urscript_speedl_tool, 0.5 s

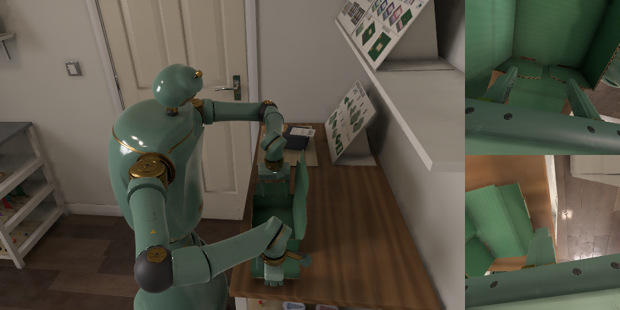R 62 798 634, 1 99 14, -9 14 -99, 0. L 106 763 1001, 2 100 0, -100 2 9, 76. Base. Camera 845, -4 51 86, 100 7 0

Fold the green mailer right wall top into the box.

speedl(in_tool([-0.001, -0.071, -0.026, 0.79, 0.00, -0.01]), a=5) # right
rq_move(171) # right
speedl(in_tool([0.000, 0.000, 0.000, 0.00, 0.00, 0.00]), a=5) # left
rq_move(78) # left
set_base([0.000, 0.000, 0.000])
